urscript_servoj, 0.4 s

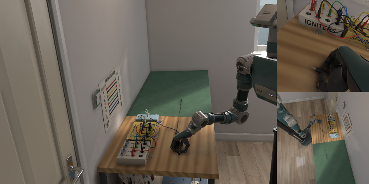R joints -5 13 -9 114 -7 -70 60, 487 -171 -4, 21 27 -94, 78 -62 0, 0, tips 18 35 106, 19 56 108, 7 44 67, -10 41 60, -21 40 54. Torso joints 796. Base. Camera 1066 1003 851, -29 -89 -34, -94 33 -8
servoj([-0.0894, 0.2295, -0.1587, 1.9879, -0.1188, -1.2152, 1.0462])
rq_move(255)
set_thumb([0.018, 0.035, 0.106])
set_index([0.019, 0.056, 0.108])
set_middle([0.007, 0.044, 0.067])
set_ring([-0.010, 0.041, 0.060])
set_little([-0.021, 0.040, 0.054])
set_torso([0.796])
set_base([0.000, 0.000, 0.0000])

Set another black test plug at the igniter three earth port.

servoj([-0.0523, 0.2342, -0.1604, 2.0481, -0.1079, -1.3210, 1.0146])
set_thumb([0.018, 0.037, 0.105])
set_index([0.019, 0.052, 0.106])
set_middle([0.007, 0.045, 0.064])
set_ring([-0.010, 0.042, 0.058])
set_little([-0.021, 0.041, 0.053])
